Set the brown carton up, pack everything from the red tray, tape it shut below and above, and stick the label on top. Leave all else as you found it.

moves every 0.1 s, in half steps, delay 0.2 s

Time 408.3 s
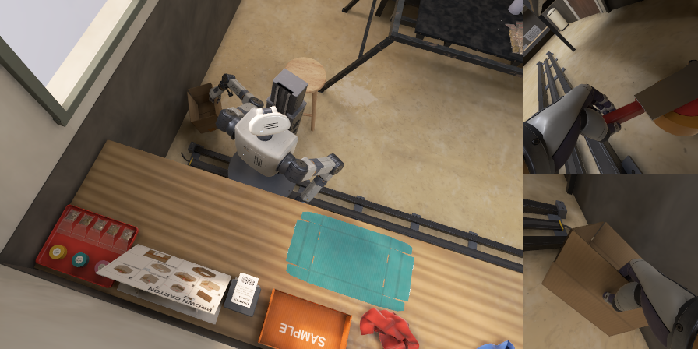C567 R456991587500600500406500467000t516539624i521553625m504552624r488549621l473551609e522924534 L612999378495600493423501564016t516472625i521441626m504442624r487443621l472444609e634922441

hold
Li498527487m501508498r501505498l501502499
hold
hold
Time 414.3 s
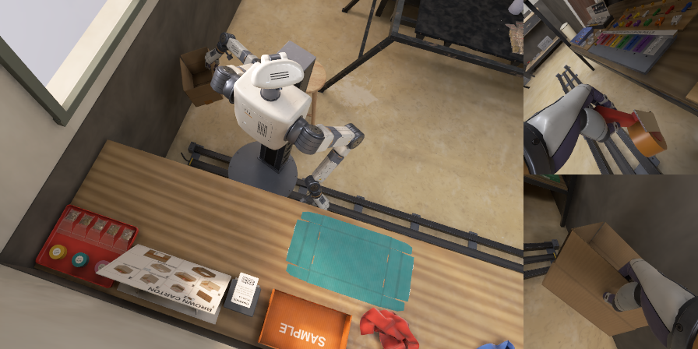C567 R456907586500600500406500466000t515539624i521553625m505552625r487550621l472550609e523841532 L614947379495600493422500563016t515471624i522440626m504440626r488450619l473447609e637839442

B485547559
B488547558
L497496500 B492541552
B495529538
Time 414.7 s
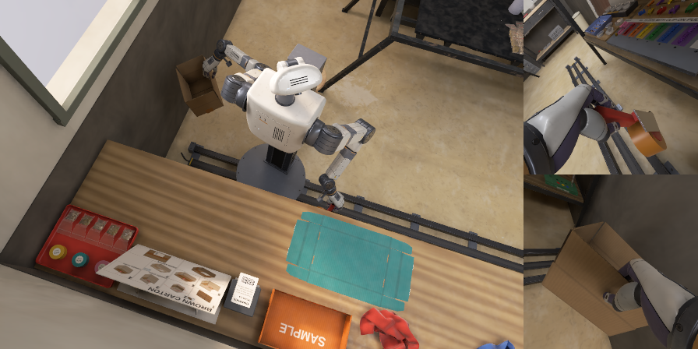C567 R455907566500600500412500452000t515539624i521553625m505552625r487550621l472550609e529841522 L643947386495600492413500550016t515471624i521440626m504440625r488450619l473447609e657839452

Rt498514494i499487494l501499499 B498514518
hold
Li498531483
hold
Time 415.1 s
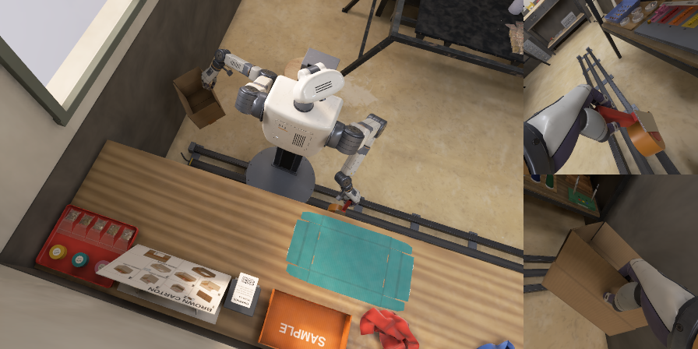C567 R455906552500600500418500443000t515539624i521553625m505552625r487550621l473550609e532841517 L660947391496600492409500542016t515471624i521440626m504440625r488450619l473447609e664839457

hold
hold
hold
hold
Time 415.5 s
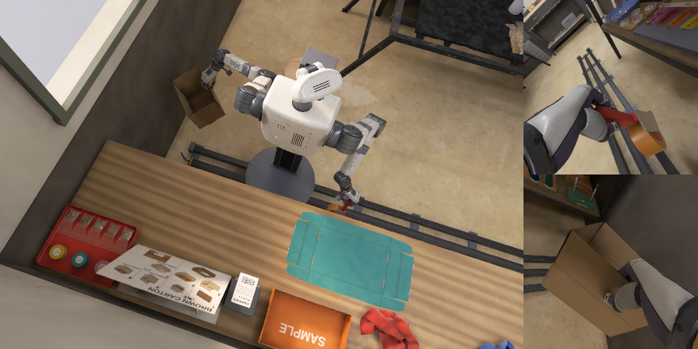C567 R454907553500600500417500444000t515538623i521552625m505552625r487549621l473550609e532841518 L659947391496600492409500542016t515471624i521441626m504440625r488450619l473447609e664839457

hold
R500494500 L500494500
R500488500e500488500 L500486500e500486500
R500480500e500478500 L500478500e500478500
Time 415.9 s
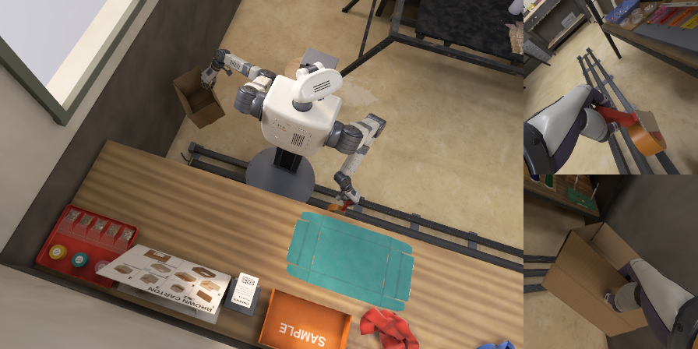C567 R454907553500600500417500444000t515538623i521552625m505552625r487549621l473550609e532841518 L659947391496600492409500542016t515471624i521441626m504440625r488450619l473447609e664839457

R500474500e500472500 L500472500e500472500
R500468500e500468500 L500466500e500466500
R500460500e500462500 L500458500e500460500
R500454500e500458500 L500452500e501454502
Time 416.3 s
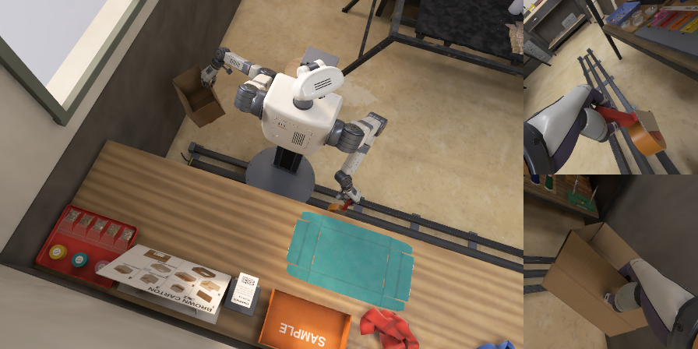C567 R455902553500600500417500444000t515538623i521552625m505552625r487549621l473550609e532835518 L659942391496600492409500542016t515471624i521441626m504440625r488450619l473447609e664834457

R500448500e501454502 L500446500e503450503
R500448500e503454503 L500446500e505450503
R500452500i499488495m500498499r501499500l501500500e501456502 L500450500e504454502
R500460500e500460500 L498458501e501458502
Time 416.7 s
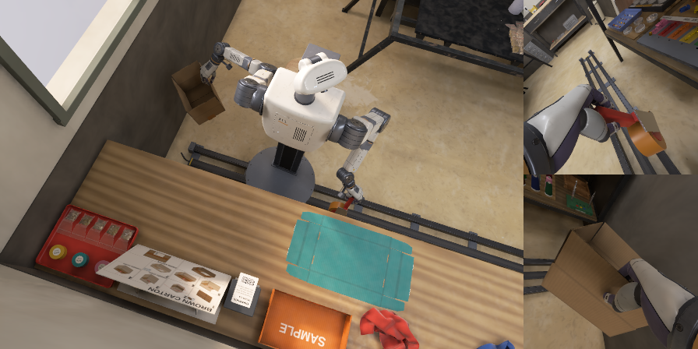C567 R455891553500600500417500444000t515538623i521552625m505552625r487550621l473550609e533825518 L659931391496600492409500542016t515471624i521441626m504440625r488450619l473447609e664823457

R500460500e499460498 L498458501e500458500
R497458500e499458498 L500456500e500456500
R497458500e500458500 L501456502e500456500
R500456500e500458500 L500454500e501456502
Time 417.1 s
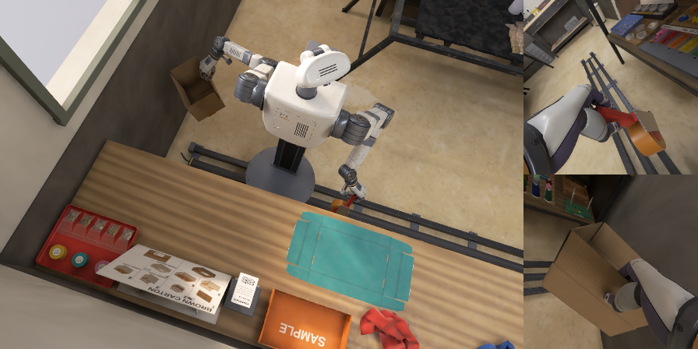C567 R455882553500600500417500444000t515539623i520553625m505552625r488550622l473551609e533816518 L659922391496600492409500542016t515471624i521441626m504440625r488450619l473447609e664814457

R500458500e500458500 L500456500e500456500
R500458500e500458500 L500456500e500456500
R500458500e500458500 L500456500e500456500
R500456500e500458500 L500454500e501456502
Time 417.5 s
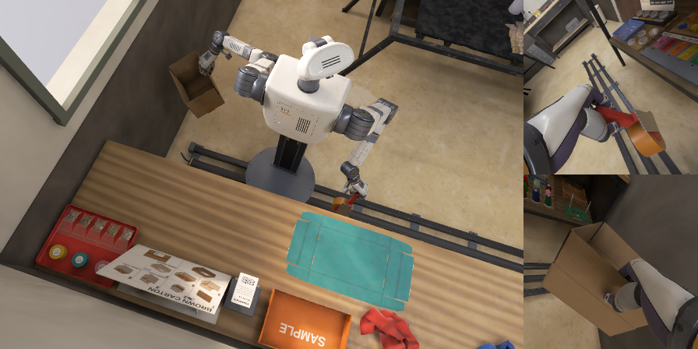C567 R455873553500600500417500444000t515539623i520553625m505552625r488550622l473551609e532807518 L659913391496600492409500542016t515471624i521441626m504440625r488450619l473447609e664805457

R500458500e500458500 L500456500e503456500
R500460500e500458500 L500458500e502458499
R500456500t499514496e500458500 L500454500e501456502
R500456500e500460500 L500456500e501456502
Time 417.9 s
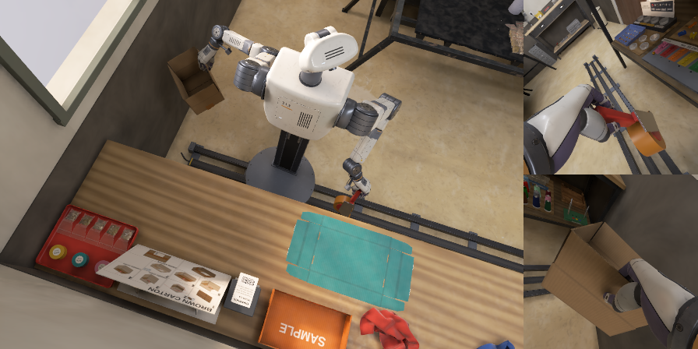C567 R455864553500600500417500444000t515538623i520553625m505552625r488550622l473551609e533798518 L659904391496600492409500542016t515471624i521441626m504440625r488450619l473447609e664796457

R500458500e500458500 L498458501e500458500
R500462500e499458498 L498460501e500458500
R500458500e500458500 L500456500e501456502
R498458501e500458500 L500456500e501456502
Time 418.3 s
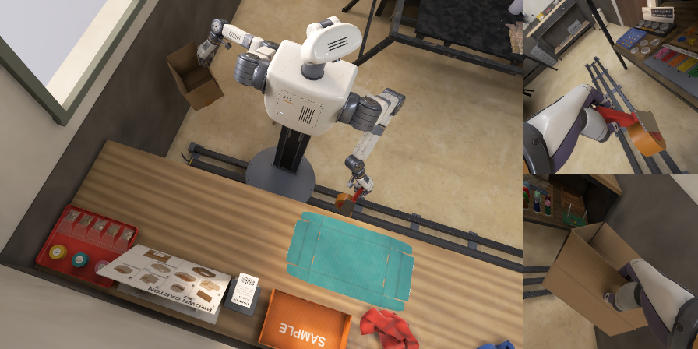C567 R455855553500600500417500444000t515539624i520553625m505552625r488550622l473551609e533789518 L659895391496600492409500542016t515471624i521441626m504440625r488450619l473447609e664787457

R500456500e500458500 L500454500e501456502
R500458500e500458500 L500454500e501456502
R500460500e500460500 L500456500t506461482i499531483m501510496e502456499
R500460500t500514494r500498499e500458500 L500458500e502456499
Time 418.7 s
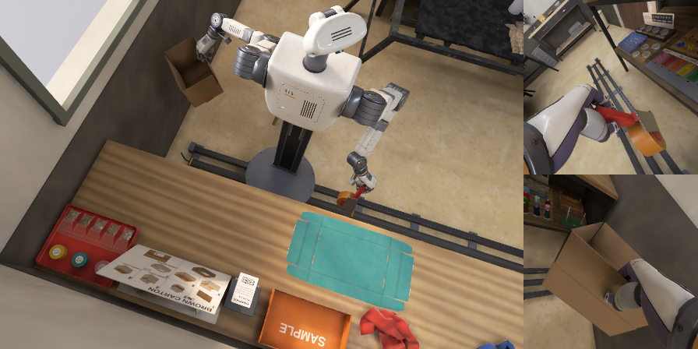C567 R455846553500600500417500444000t515539624i520553625m505552625r488550622l473551609e533780518 L659886391496600492409500542016t515471624i521441626m504440625r488450619l473447609e664778457

R500456500e500458500 L500456500e501456502
R500456500e500458500 L500454500e501456502
R500458500e500460500 L501456502e501456502
R500458500e500460500 L500456500e501458502
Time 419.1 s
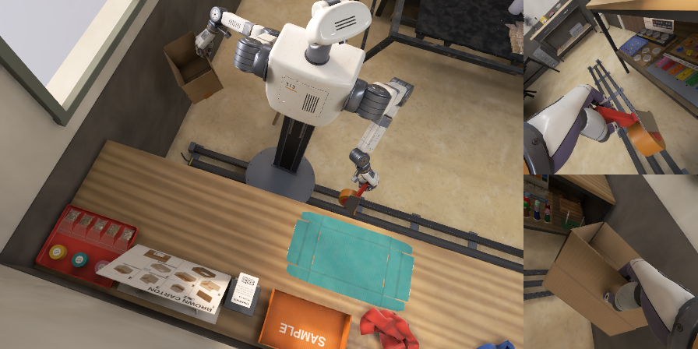C567 R455836553500600500417500444000t515539624i520553625m505552625r488550622l473551609e533771518 L659877391496600492409500542016t515471624i520441626m504440625r488450619l473447609e664769457

R498458501e500460500 L500458500e501458502
R500460500e500460500 L500458500e500458500
R500460500e500458500 L500458500e500456500
R500460500e499458498 L500456500e500456500
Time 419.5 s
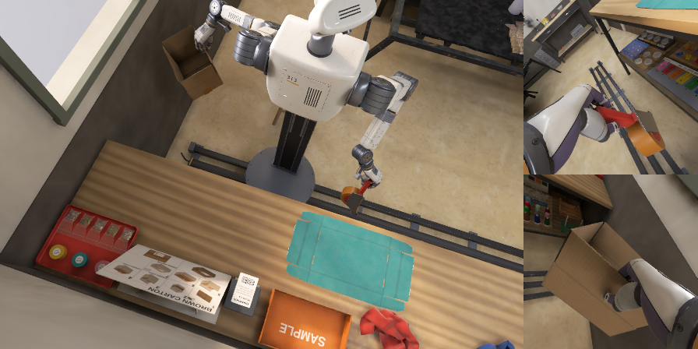C567 R455828553500600500417500444000t515539624i520553625m505552625r488550622l473551609e533762518 L659868391496600492409500542016t515471624i520441626m504440625r488450619l473447609e664760457

R500464500e497460500 L498462501e499460498
R499468498e496462498 L498468501e497464497
R500476500e497472500 L500474500e500472497
R498484501e499484498 L500480500e502482499
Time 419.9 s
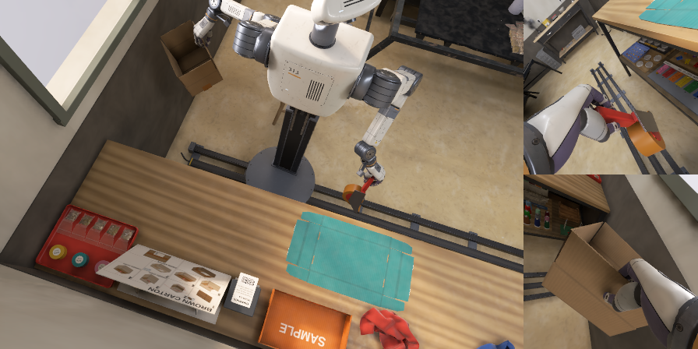C567 R455819553500600500417500444000t515539624i520553625m505552625r488550622l473551609e532753518 L659860391496600492409500542016t515471624i520441626m504440625r488450619l473447609e664752457

R500490500 L500488500
R500494500
Rt500513495m500497498l499500500
hold
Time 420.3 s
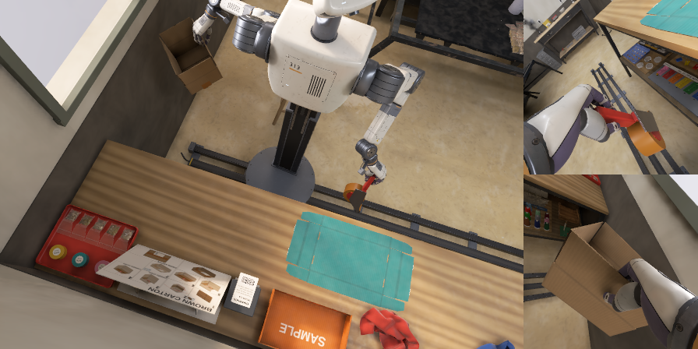C567 R454817552500600500417500444000t515539624i520553625m505552625r488550622l473551609e532751518 L659857391496600492409500542016t515471624i520441626m504440625r488450619l473447609e664750457

hold
L502496499
Rm500498499l501499500 L506494492
L517488483500498500500e500500497
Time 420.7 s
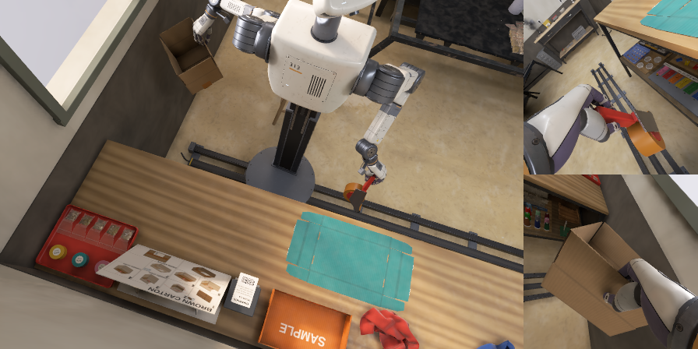C567 R455817552500600500417500444000t515538624i520553625m504552624r488550622l472551609e532751518 L659857391496600492409500542016t515471624i520441626m504440625r488450619l473447609e664749457

L528482471e499500498
L537476460500498500500e502500499
L546468452501496502500e502502496
L555458445501496502500e500502497
